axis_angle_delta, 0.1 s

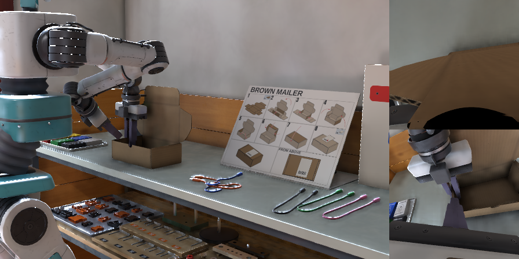R 424 102 89, 76 17 -63, -13 -91 -40, 0. L 487 112 29, 0 5 -100, 3 -100 -5, 11. Base. Camera -577 -1350 393, 68 72 -16, 72 -69 0

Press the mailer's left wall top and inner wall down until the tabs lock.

right position: 0.1 0.1 -1.0; rotation: -0.23 0.91 0.34 0.2; gripper: 0.4
left position: -0.1 0.2 -0.6; rotation: 1.00 0.08 0.00 3.0; gripper: 0.7
base: 0.0 0.0 0.0
